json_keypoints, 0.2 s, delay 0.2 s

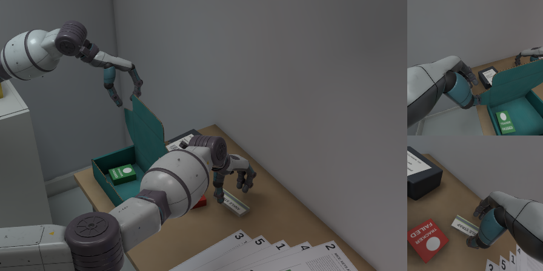R 1026 -230 55, 0 -2 -100, 99 17 0, 66, tips 21 15 153, 30 101 154, 6 101 154. L 875 147 232, 0 -39 -92, -100 1 0, 32, tips 21 -32 153, 30 -84 154, 6 -84 154. Base. Camera 242 -1318 1235, 43 68 -59, 85 -53 0
{"right": {"points": [1026.3, -227.6, 174.6, 983.9, -237.5, 54.8, 1068.5, -222.9, 54.4], "thumb": [21.3, 14.8, 153.3], "index": [29.8, 101.0, 154.4], "middle": [5.8, 101.1, 154.2]}, "left": {"points": [875.4, 194.6, 342.2, 849.4, 147.5, 231.9, 901.2, 147.0, 232.0], "thumb": [21.3, -31.9, 153.4], "index": [29.7, -84.0, 154.4], "middle": [6.0, -84.3, 154.1]}, "base": [0.0, 0.0, 0.000]}

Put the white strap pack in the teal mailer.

{"right": {"points": [1027.7, -223.2, 152.3, 990.5, -232.2, 32.5, 1064.8, -219.4, 32.2], "thumb": [21.3, 19.5, 153.4], "index": [29.8, 96.9, 154.4], "middle": [5.9, 97.7, 154.8]}, "left": {"points": [875.6, 194.5, 342.0, 849.5, 147.4, 231.6, 901.4, 146.9, 231.8], "thumb": [21.4, -31.6, 153.4], "index": [29.7, -84.1, 154.3], "middle": [6.0, -84.4, 154.1]}, "base": [0.2, 0.1, 0.000]}
